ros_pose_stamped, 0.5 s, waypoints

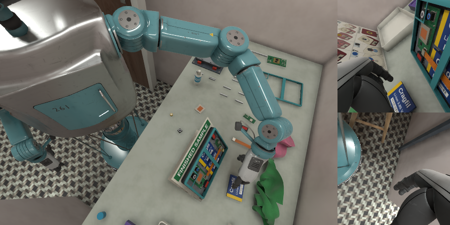R 91 -304 713, -58 -24 -78, 79 5 -61, 96, tips 15 -12 123, 21 106 124, 4 106 125. L 533 412 919, 0 0 -100, -70 72 0, 61, tips 15 5 124, 15 -99 125, 6 -43 74. Base. Camera 491 170 1544, -41 17 -90, 42 91 -2
right_pose: {position: {x: 0.0915, y: -0.3036, z: 0.7134}, orientation: {x: -0.623, y: -0.708, z: 0.298, w: 0.149}}
right_gripper: {position: 0.0960}
right_thumb: {thumb_x: 0.0150, thumb_y: -0.0120, thumb_z: 0.1231}
right_index: {index_x: 0.0212, index_y: 0.1056, index_z: 0.1243}
right_middle: {middle_x: 0.0041, middle_y: 0.1063, middle_z: 0.1253}
left_pose: {position: {x: 0.5327, y: 0.4120, z: 0.9186}, orientation: {x: 0.376, y: -0.927, z: 0.002, w: 0.000}}
left_gripper: {position: 0.0614}
left_thumb: {thumb_x: 0.0149, thumb_y: 0.0053, thumb_z: 0.1242}
left_index: {index_x: 0.0153, index_y: -0.0991, index_z: 0.1255}
left_middle: {middle_x: 0.0063, middle_y: -0.0433, middle_z: 0.0741}
base: {forward: 0.0000, left: 0.0000, turn_left: 0.000}

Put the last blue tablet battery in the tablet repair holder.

right_pose: {position: {x: 0.0919, y: -0.3038, z: 0.7133}, orientation: {x: -0.622, y: -0.708, z: 0.298, w: 0.149}}
left_pose: {position: {x: 0.5880, y: 0.4104, z: 0.9055}, orientation: {x: 0.376, y: -0.927, z: 0.001, w: 0.000}}
left_gripper: {position: 0.0615}
left_thumb: {thumb_x: 0.0148, thumb_y: 0.0053, thumb_z: 0.1242}
left_index: {index_x: 0.0153, index_y: -0.0990, index_z: 0.1252}
left_middle: {middle_x: 0.0064, middle_y: -0.0433, middle_z: 0.0737}
